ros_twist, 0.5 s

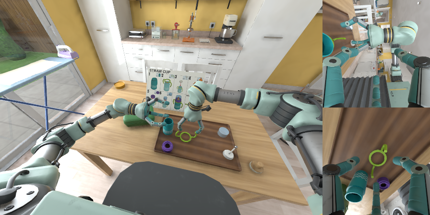R 504 -60 108, 0 0 -100, -100 -1 0, 88, tips 0 -52 147, 45 26 146, -45 26 146. L 462 73 223, 0 -100 0, 43 0 90, 94, tips 0 55 146, 47 -27 147, -47 -27 147. Base. Camera 107 19 609, 71 15 -69, 21 -98 0

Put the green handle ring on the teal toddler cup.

right_twist: {linear: {x: -0.004, y: 0.003, z: -0.015}, angular: {x: -0.01, y: 0.00, z: 0.05}}
right_gripper: {position: 0.088}
right_thumb: {thumb_x: 0.000, thumb_y: 0.000, thumb_z: 0.000}
right_index: {index_x: 0.000, index_y: 0.000, index_z: 0.000}
right_middle: {middle_x: 0.000, middle_y: 0.000, middle_z: 0.000}
left_twist: {linear: {x: 0.000, y: 0.000, z: -0.001}, angular: {x: -0.01, y: -0.01, z: 0.00}}
left_gripper: {position: 0.094}
left_thumb: {thumb_x: 0.000, thumb_y: 0.000, thumb_z: 0.000}
left_index: {index_x: 0.000, index_y: 0.000, index_z: 0.000}
left_middle: {middle_x: 0.000, middle_y: 0.000, middle_z: 0.000}
cmd_vel: {linear: {x: 0.000, y: 0.000}, angular: {z: 0.000}}
